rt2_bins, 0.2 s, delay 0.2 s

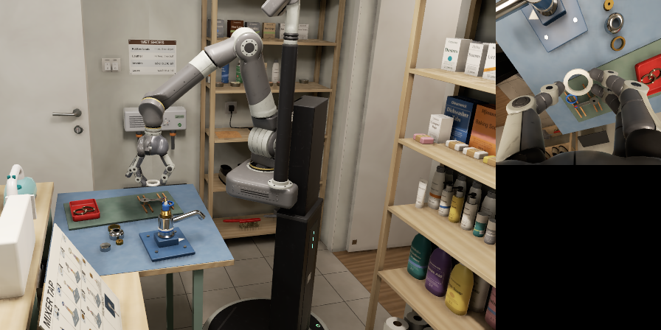R 400 276 186, 1 1 -100, 94 33 2, 47, tips 0 -37 176, 30 28 178, 0 34 178, -30 104 172. Base. Camera -563 1661 834, 37 -87 -33, -91 -40 5

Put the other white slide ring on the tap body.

0 101 150 134 128 128 76 200 128 128 128 128 128 128 128 128 128 128 128 128 128 128 128
